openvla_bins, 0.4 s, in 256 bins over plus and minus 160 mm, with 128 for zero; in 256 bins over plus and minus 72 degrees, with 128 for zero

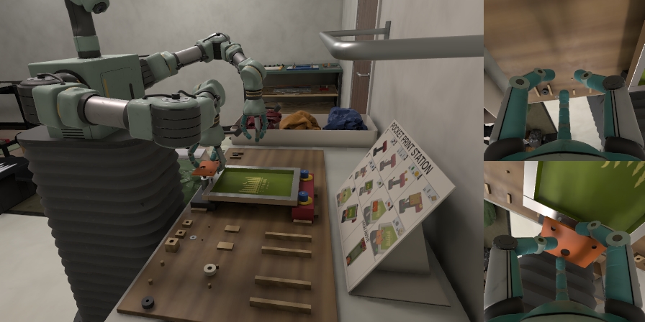R -103 10 995, -4 82 57, -34 52 -78, 49, tips 0 -20 132, 35 7 144, -40 14 147. L 55 -97 1197, 6 92 39, 14 38 -92, 36, tips 0 26 146, 22 -13 147, -22 -13 146. Base. Camera 521, -6 -92 -39

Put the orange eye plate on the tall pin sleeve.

128 137 132 128 128 128 62 128 128 128 128 128 128 128 128 128 128 128 128 128 128 128 64 128 128 128 128 128 128 128 128 128 128 128 128
